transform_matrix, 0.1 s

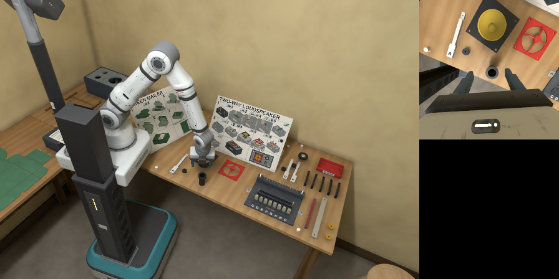R 113 -397 930, 19 8 -98, 33 -94 -1, 72. Base. Camera -832 -686 2012, 71 19 -68, 31 -95 5
matrix: 0.926 0.327 0.189 0.113 0.318 -0.945 0.077 -0.397 0.204 -0.011 -0.979 0.930; gripper: 0.072
base: 0.000 0.000 0.000

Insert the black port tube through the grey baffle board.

matrix: 0.937 0.294 0.189 0.106 0.287 -0.956 0.062 -0.408 0.199 -0.004 -0.980 0.924
